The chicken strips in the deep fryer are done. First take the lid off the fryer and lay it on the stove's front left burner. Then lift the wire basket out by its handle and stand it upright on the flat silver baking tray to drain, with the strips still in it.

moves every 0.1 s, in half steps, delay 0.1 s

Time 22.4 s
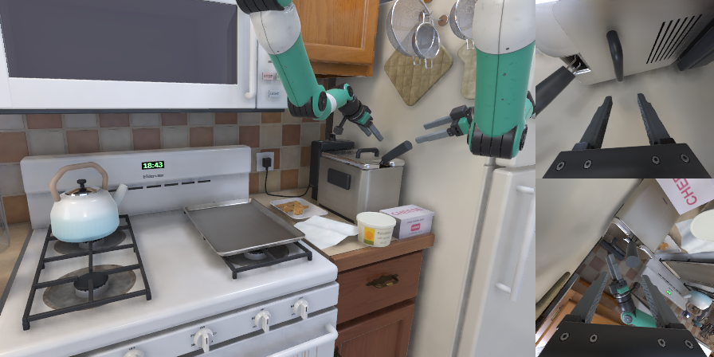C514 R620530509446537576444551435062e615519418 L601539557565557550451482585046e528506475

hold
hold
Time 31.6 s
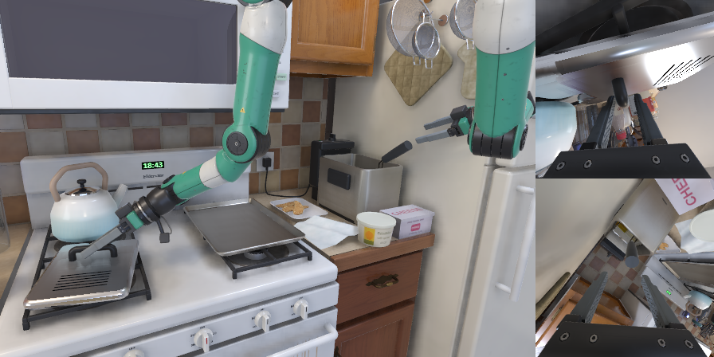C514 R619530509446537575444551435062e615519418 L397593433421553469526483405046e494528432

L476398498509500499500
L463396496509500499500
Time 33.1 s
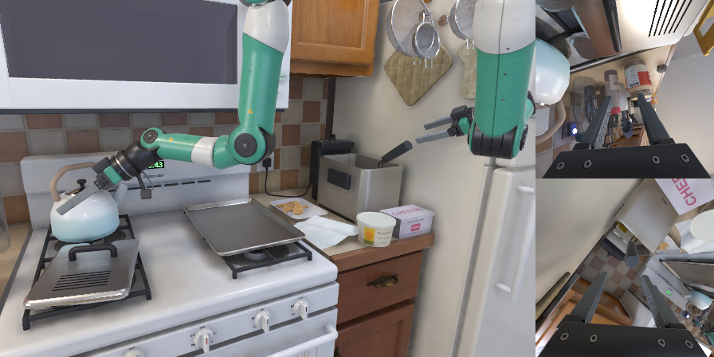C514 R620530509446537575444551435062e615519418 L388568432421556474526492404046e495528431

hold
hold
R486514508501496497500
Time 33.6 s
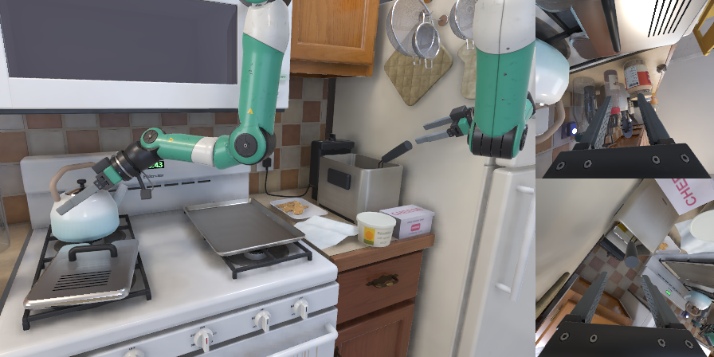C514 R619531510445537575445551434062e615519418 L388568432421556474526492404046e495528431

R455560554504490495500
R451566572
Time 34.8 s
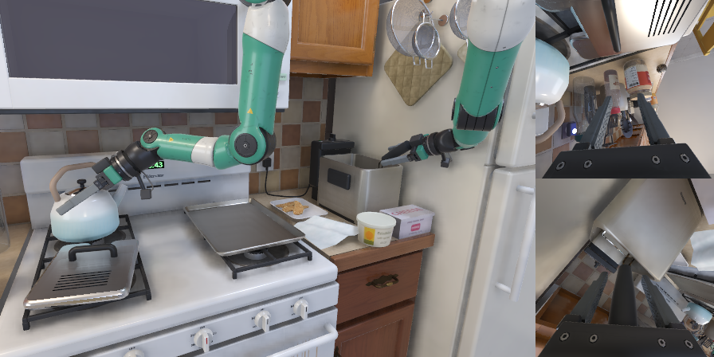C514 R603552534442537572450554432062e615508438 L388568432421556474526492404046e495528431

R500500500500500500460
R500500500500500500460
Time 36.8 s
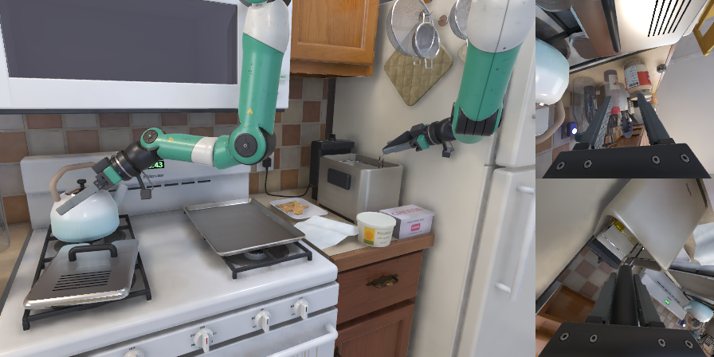C514 R603543533442539572450553431030e613511435 L388568432421556474526492404046e495528431

R501386502
R500394500
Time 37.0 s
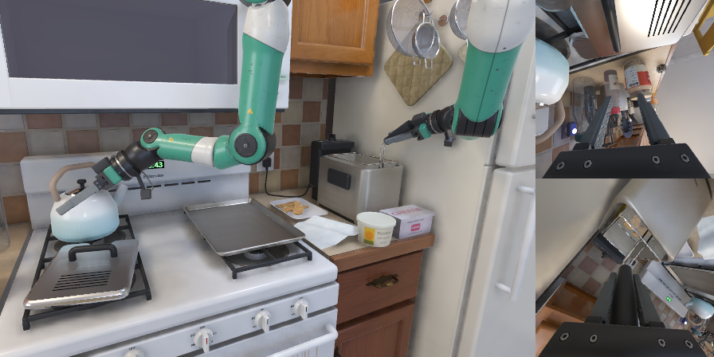C514 R603535533443539572450553431030e613511435 L388568432421556474526492404046e495528431

R500404500
R498422501505500501500
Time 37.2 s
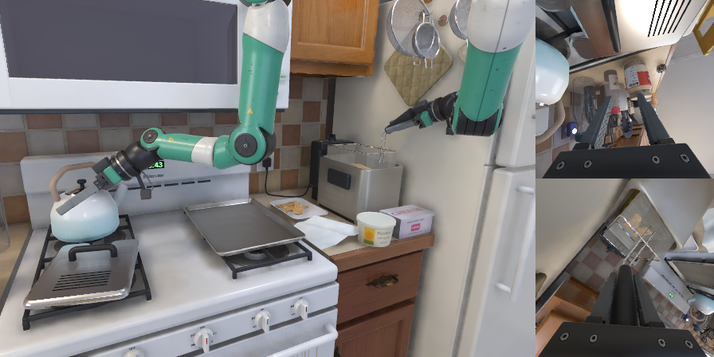C514 R603524533442539572450553431030e614510436 L388568432421556474526492404046e495528431

R499436503
R499460503504500502500
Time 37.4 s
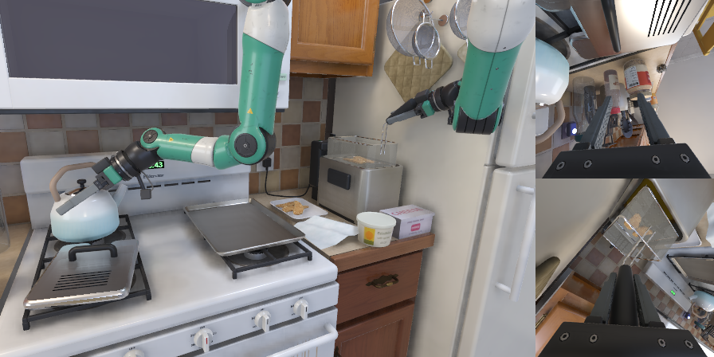C514 R603517533442538572450553432030e614509437 L388568432421556474526492404046e495528431

hold
hold
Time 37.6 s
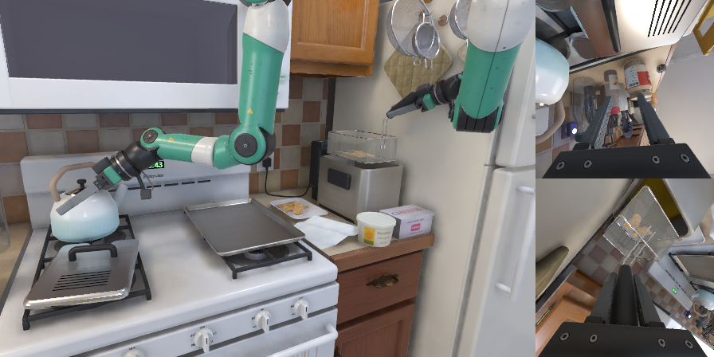C514 R603514533442538572450553432030e614509437 L388568432421556474526492404046e495528431

hold
R500498500503500501500
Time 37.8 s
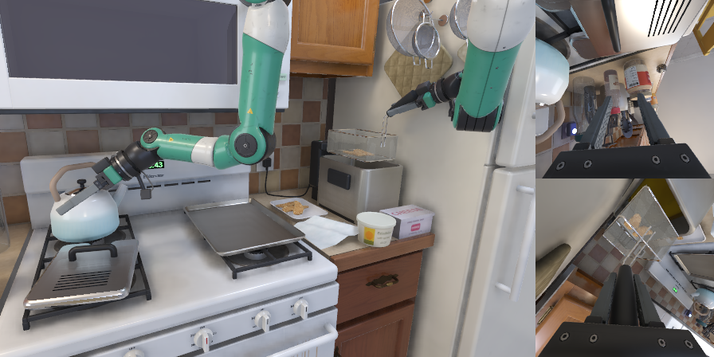C514 R603514534442537572450553432030e615509437 L388568432421556474526492404046e495528431

hold
R500498500504500502500
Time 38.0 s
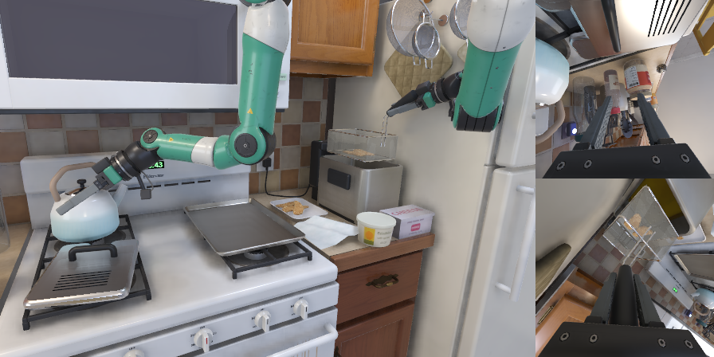C514 R603514534442537572450553432030e614509437 L388568432421556474526492404046e495528431

hold
hold
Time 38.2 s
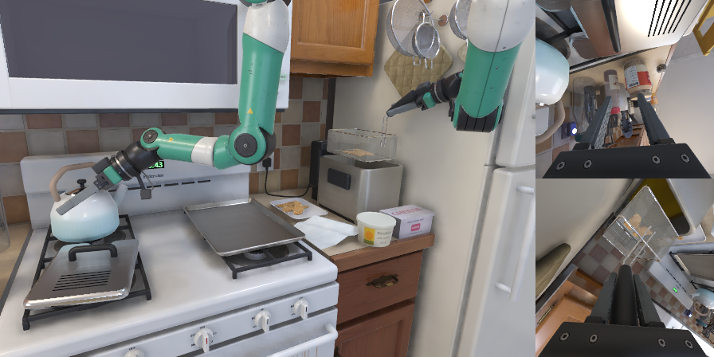C514 R603514533442537573449554432030e614509437 L388568432421556474526492404046e495528431

hold
hold
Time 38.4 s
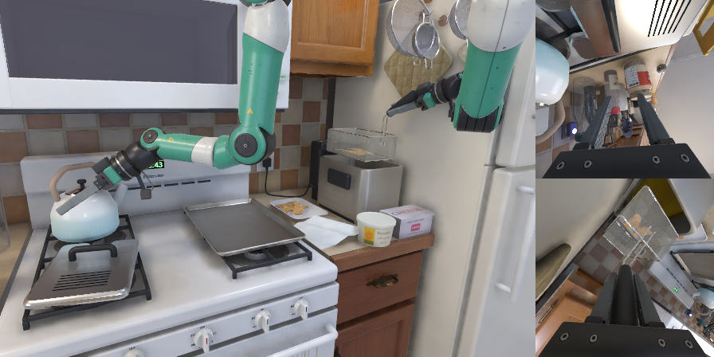C514 R603514534442536573449554433030e614509437 L388568432421556474526492404046e495528431

hold
hold
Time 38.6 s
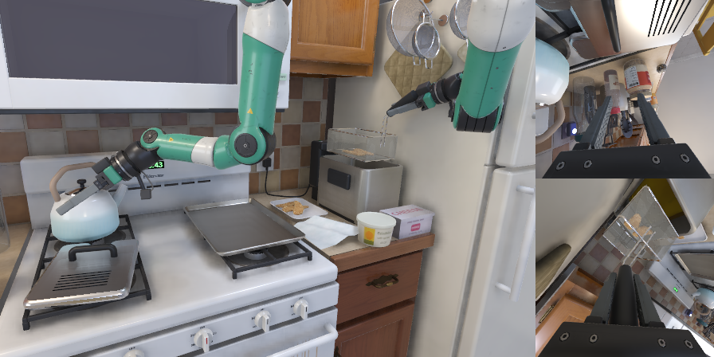C514 R603514534442536573449554433030e614509437 L388568432421556474526492404046e495528431

hold
hold
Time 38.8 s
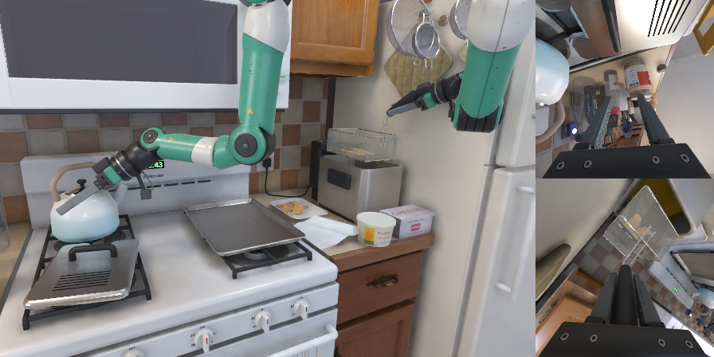C514 R603514534442536573449554433030e614509437 L388568432421556474526492404046e495528431

hold
hold
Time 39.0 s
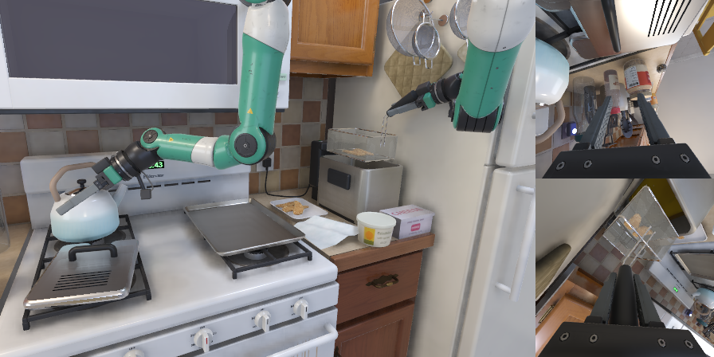C514 R603514534442536573449554433030e614509437 L388568432421556474526492404046e495528431

hold
hold
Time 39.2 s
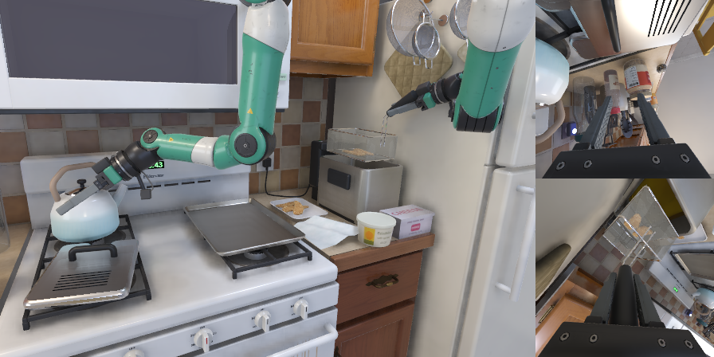C514 R603514534442536573449554433030e614509437 L388568432421556474526492404046e495528431

R484496493503498501500
R468496484503494501500
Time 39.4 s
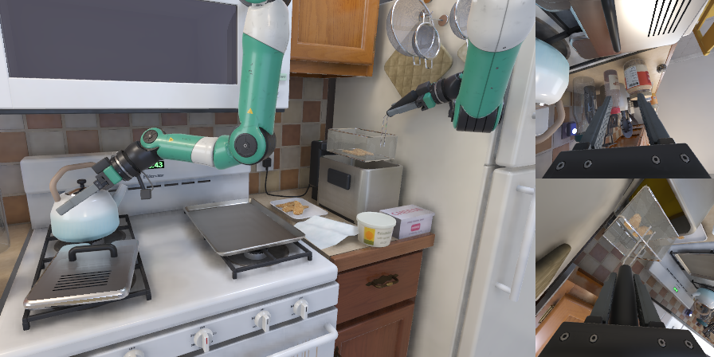C514 R603514534442536573449554433030e614509437 L388568432421556474526492404046e495528431

R446496474503492501500
R430498466503490501500
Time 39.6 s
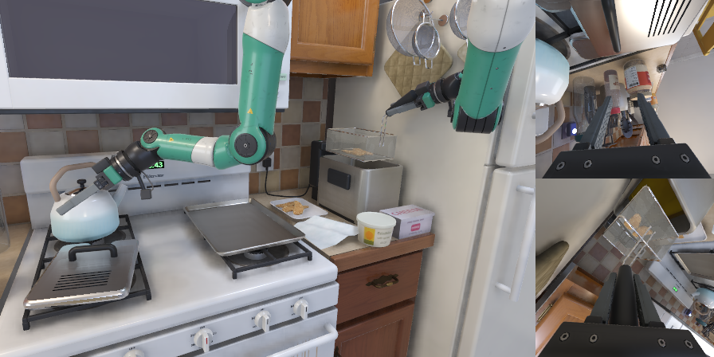C514 R600514532441536572450554432030e613511436 L388568432421556474526492404046e495528431

R413496458503488501500
R399498449501484502500
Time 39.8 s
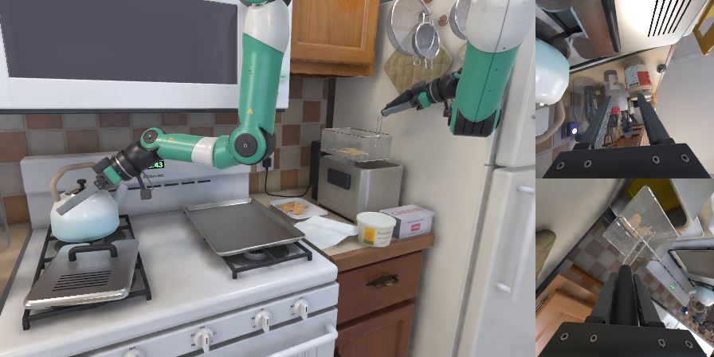C514 R594513529439536571452554431030e610513433 L388568432421556474526492404046e495528431

R385498441501482502500
R376498437501482502500
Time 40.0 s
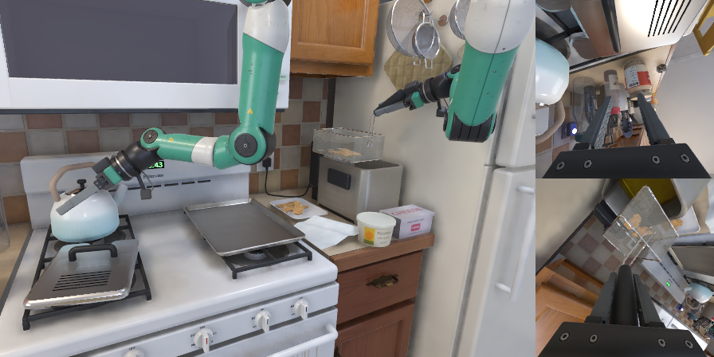C514 R586513525436536568455554429030e606516431 L388568432421556474526492404046e495528431

R370496434503482501500
R369496432501484502500
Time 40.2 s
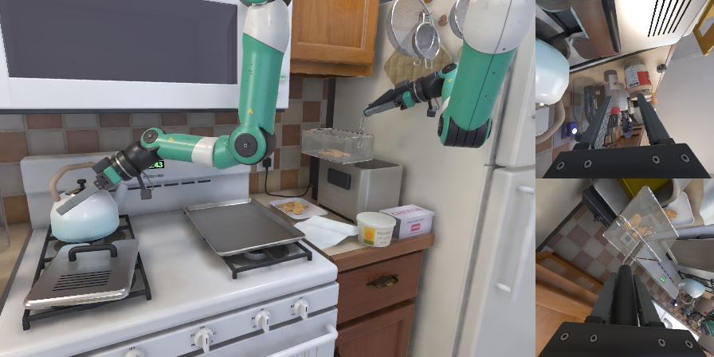C514 R576513520433537565458554427030e602518427 L388568432421556474526492404046e495528431

R370496434501484502500
R372500433501486502500
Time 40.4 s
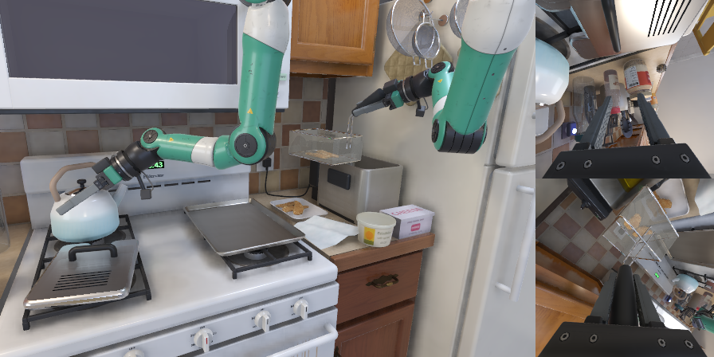C514 R568513516431537563461554426030e600520426 L388568432421556474526492404046e495528431

R373508432
R377518430501492502500
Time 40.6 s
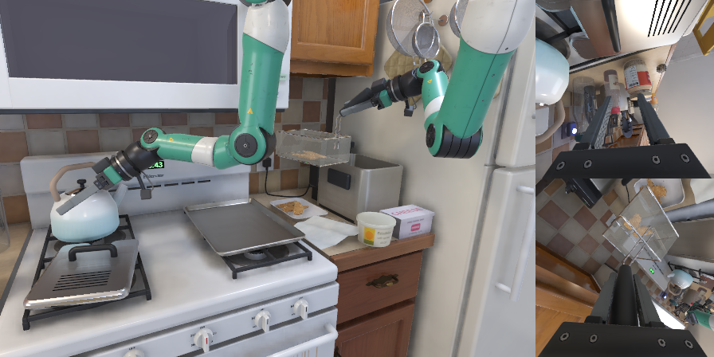C514 R557513510429537560464554424030e596521422 L388568432421556474526492404046e495528431

R381532430
R386546430
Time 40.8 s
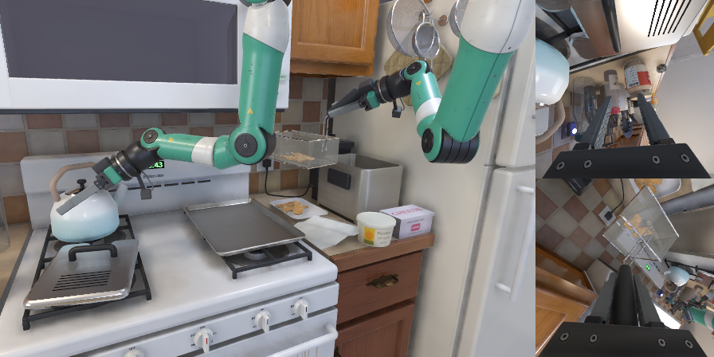C514 R547514505428537559465554424030e592523417 L388568432421556474526492404046e495528431

R391560431
R397568433
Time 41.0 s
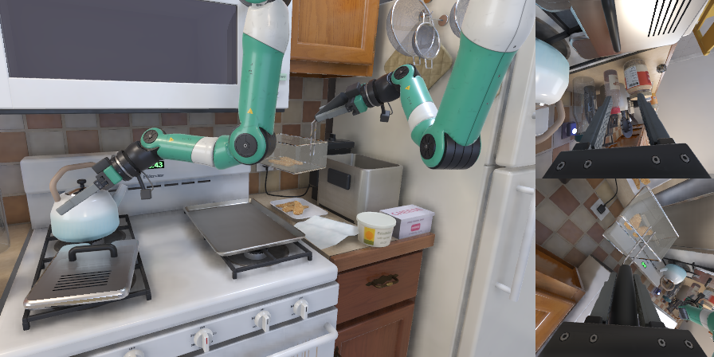C514 R537518499427537558466554423030e589525412 L388568432421556474526492404046e495528431

R400576435500498500500
R404582437
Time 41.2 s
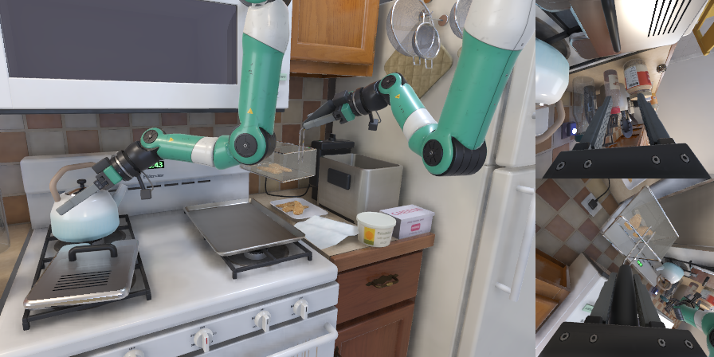C514 R528523493427536558466554423030e588527405 L388568432421556474526492404046e495528431

R408590440
R414594443
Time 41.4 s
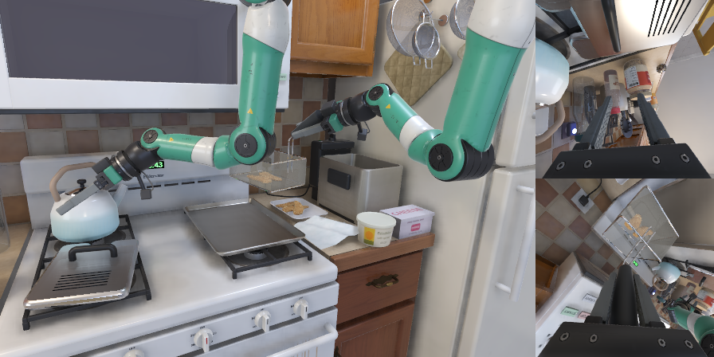C514 R520530488427537558466555423030e588527400 L388568432421556474526492404046e495528431

R425596451
R438596457
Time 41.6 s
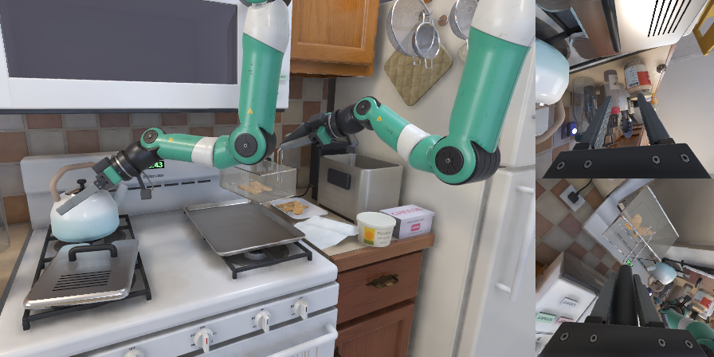C514 R513537483427536558466555423030e589528397 L388568432421556474526492404046e495528431

R454588469500500500500
R469580478
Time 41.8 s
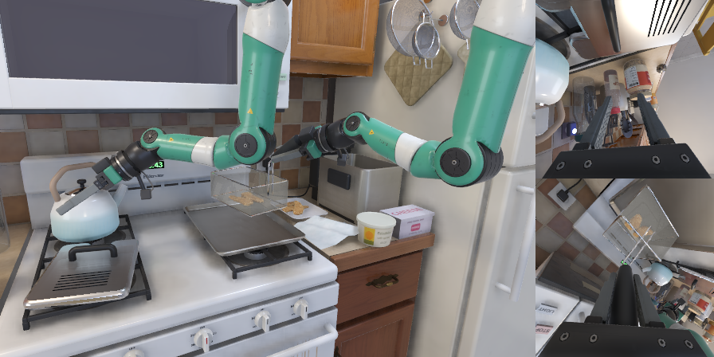C514 R507545480427536558466554423030e589528396 L388568432421556474526492404046e495528431

R481566488
R489554493
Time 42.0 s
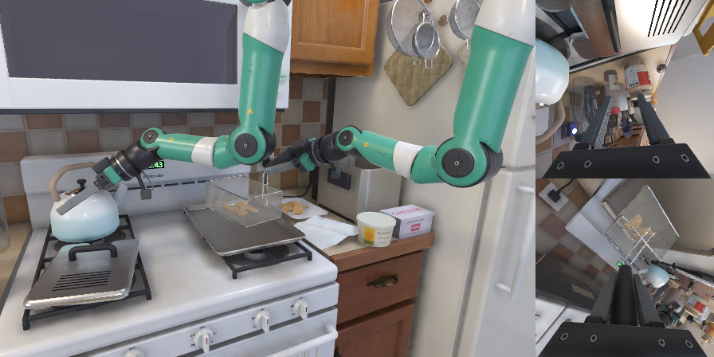C514 R504552477427536558466554423030e589528395 L388568432421556474526492404046e495528431

R494538497
R497526499
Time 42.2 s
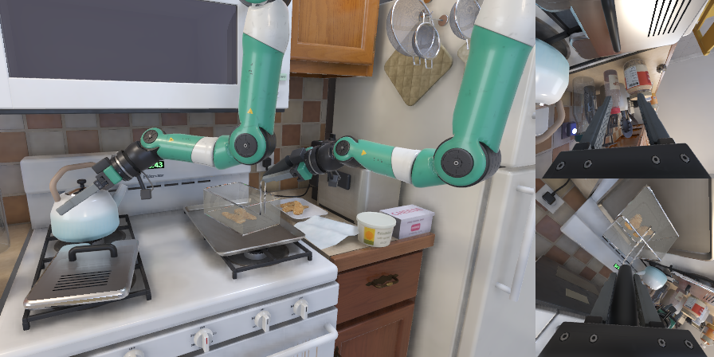C514 R503558477427537558466554423030e588528396 L388568432421556474526492404046e495528431

hold
hold
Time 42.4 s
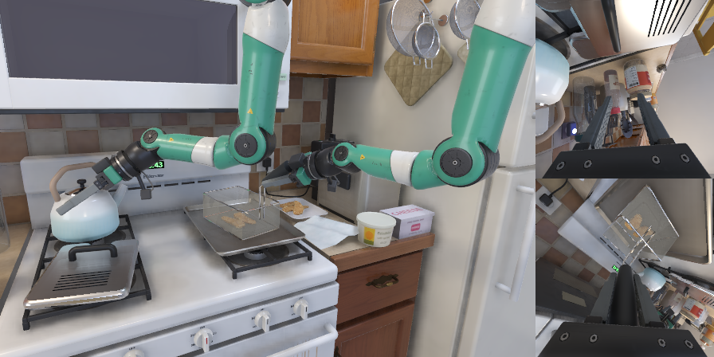C514 R502560476427537558466554423030e588528396 L388568432421556474526492404046e495528431

R502504499
hold
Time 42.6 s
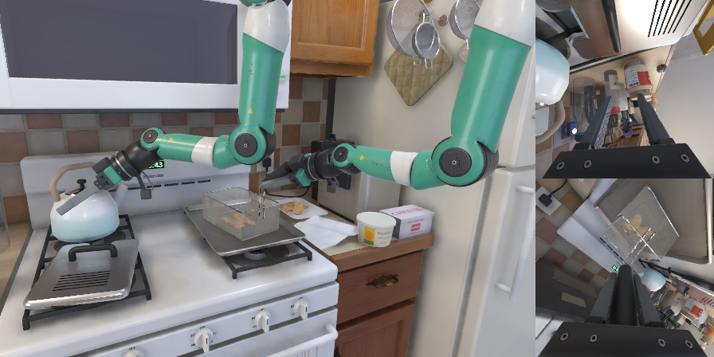C514 R502560477427536558466554423030e588528396 L388568432421556474526492404046e495528431

hold
hold
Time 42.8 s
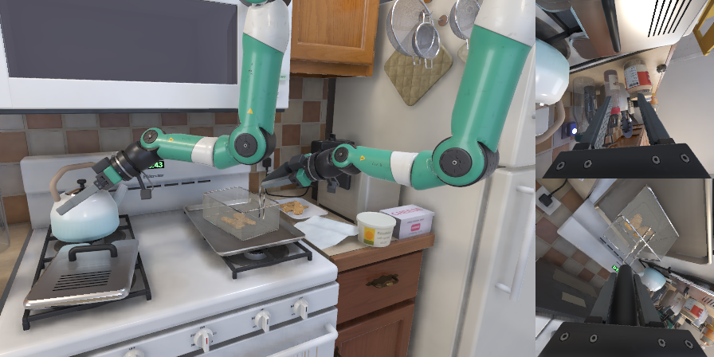C514 R502560476427536558466554423030e588528396 L388568432421556474526492404046e495528431

hold
hold
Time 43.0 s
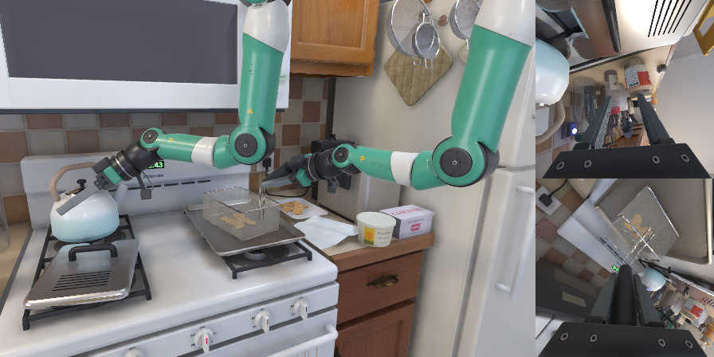C514 R502560476427536558466554423030e588528396 L388568432421556474526492404046e495528431

hold
hold
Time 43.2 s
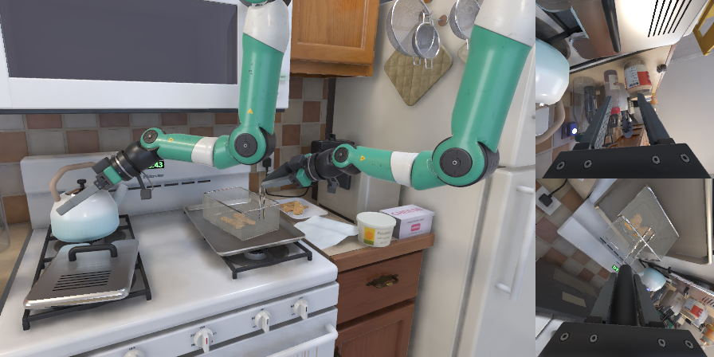C514 R502560476427536558466554423030e588528396 L388568432421556474526492404046e495528431

R500504500499500498512
hold
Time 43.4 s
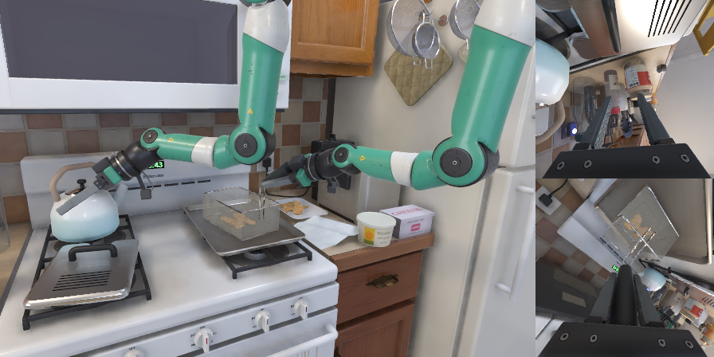C514 R502560476427536558466554423030e588528396 L388568432421556474526492404046e495528431

hold
hold
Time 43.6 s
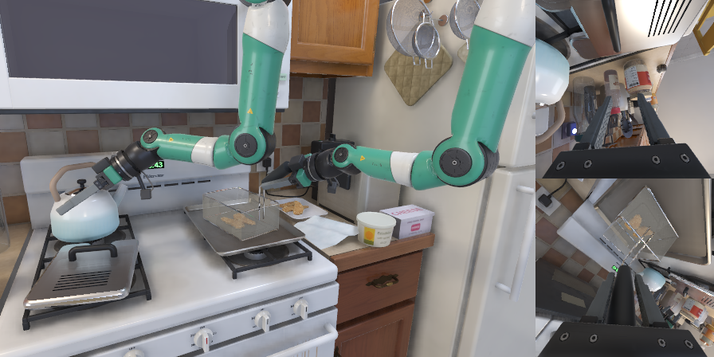C514 R502561476427537558466554423042e588528396 L388568432421556474526492404046e495528431

R500500500500500500523
R511490487
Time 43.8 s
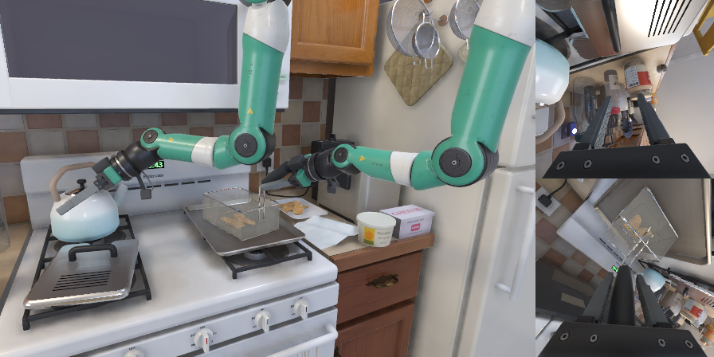C514 R502561476427537558466554423042e588528396 L388568432421556474526492404046e495528431

R525476472499500498500
R545464449497498499500
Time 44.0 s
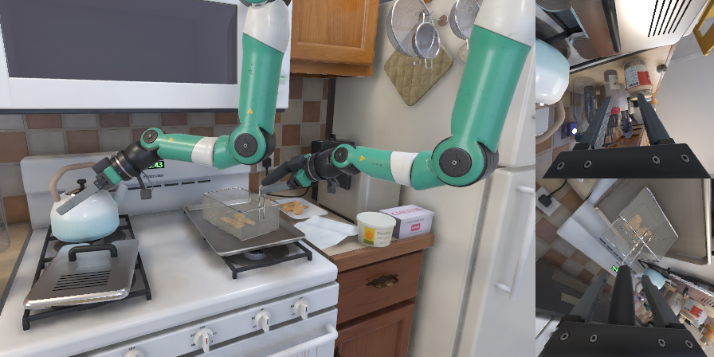C514 R503560476427537558466554423065e590528394 L388568432421556474526492404046e495528431

R559454434
R569452423497496499500
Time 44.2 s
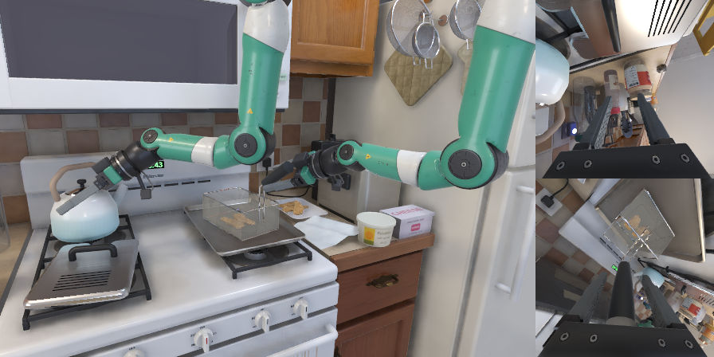C514 R506558473427538557467554423065e592528392 L388568432422556474526492404046e495528431

R575452418499494498500
R578458418499490498500
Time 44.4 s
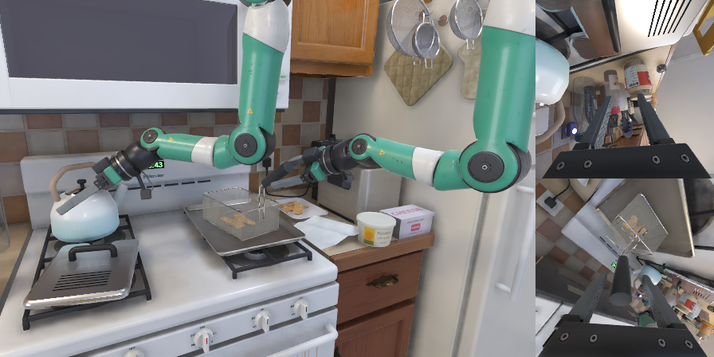C514 R511554467427538557467553422065e597527386 L388568432422556474526492404046e495528431

R577464421500490500500
R570472430500490500500
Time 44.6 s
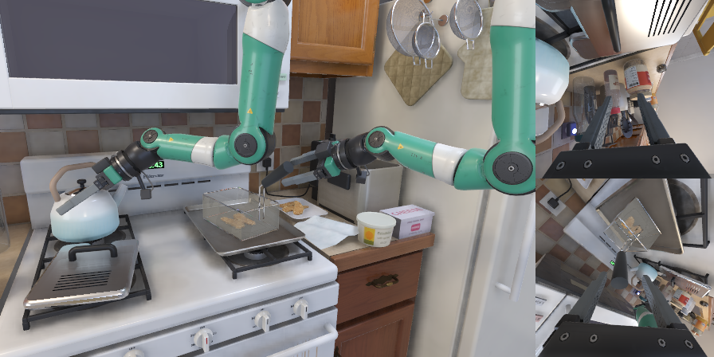C514 R519549458426539554470553421065e605525375 L388568432422556474526492404046e495528431

R559478438501490502500
R540484456
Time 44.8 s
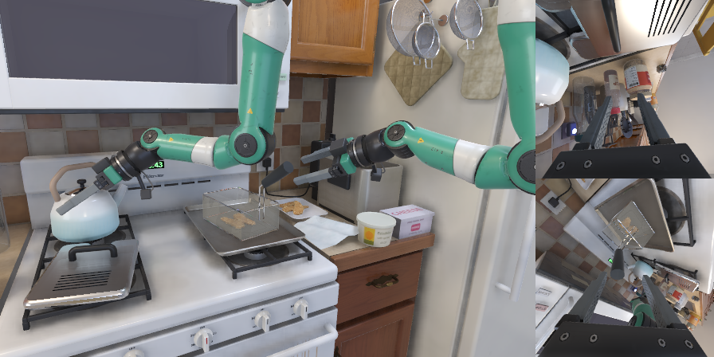C514 R524547454425539553472553420065e606523372 L388568432422556474526492404046e495528431

R521490476
hold
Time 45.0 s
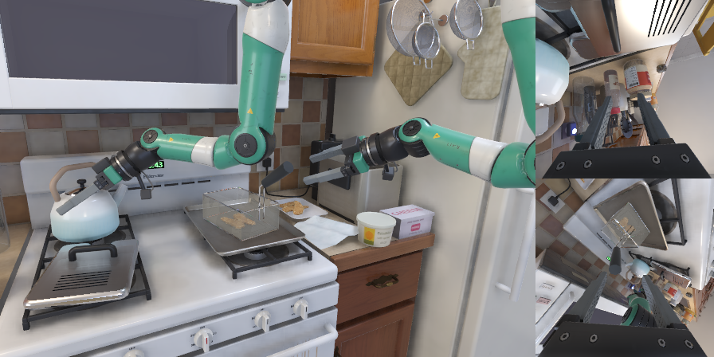C514 R528546449423539551474553419065e607521366 L388568432422556474526492404046e495528431

hold
hold
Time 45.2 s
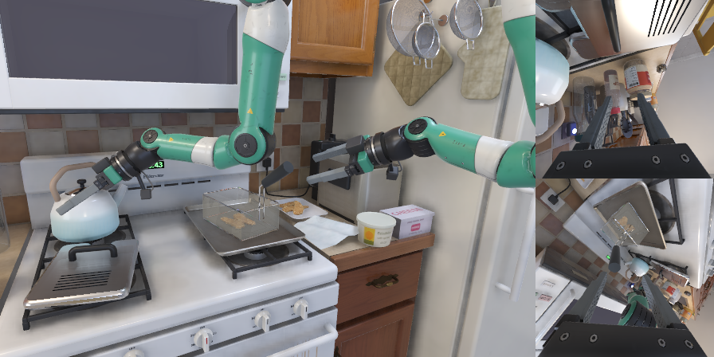C514 R529545448423539550474553419065e607521364 L388568432421556474526492404046e495528431

hold
hold
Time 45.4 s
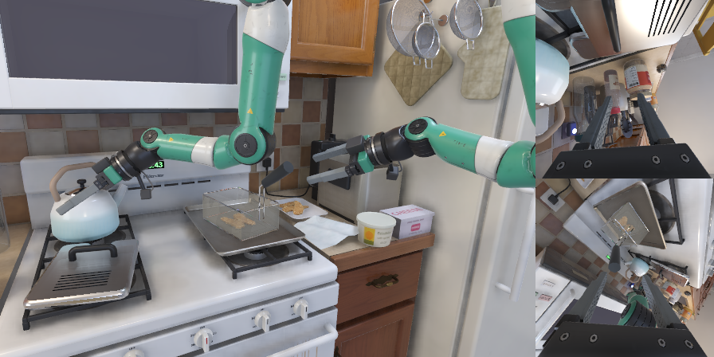C514 R529545448423539550474553419065e607521364 L388568432421556474526492404046e495528431

hold
hold
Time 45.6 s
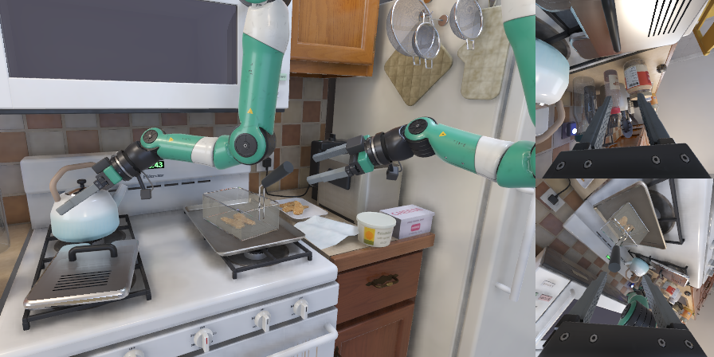C514 R529545448423539550474553419065e607521364 L388568432421556474526492404046e495528431

hold
hold
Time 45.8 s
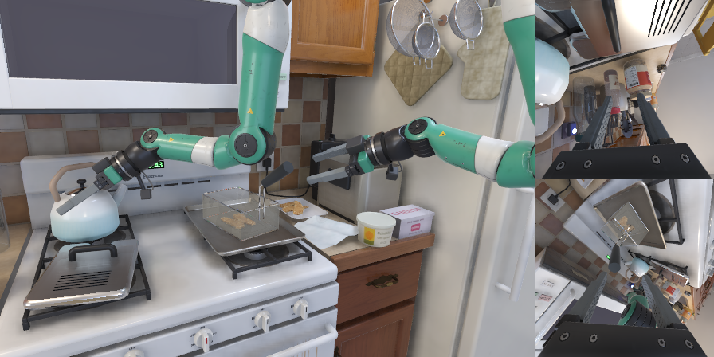C514 R529545448423539550474553419065e607521364 L388568432421556474526492404046e495528431

hold
hold
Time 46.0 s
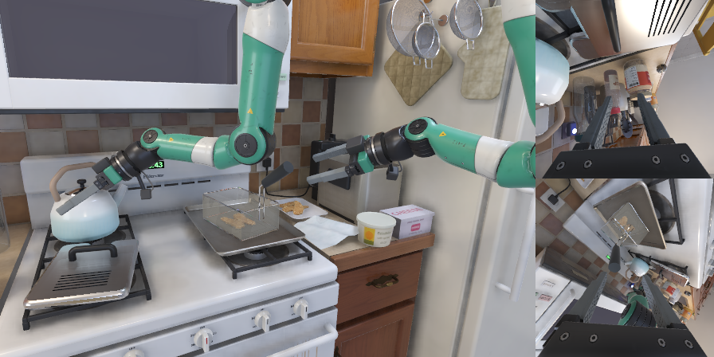C514 R529545448423539550474553419065e607521364 L388568432421556474526492404046e495528431

hold
hold
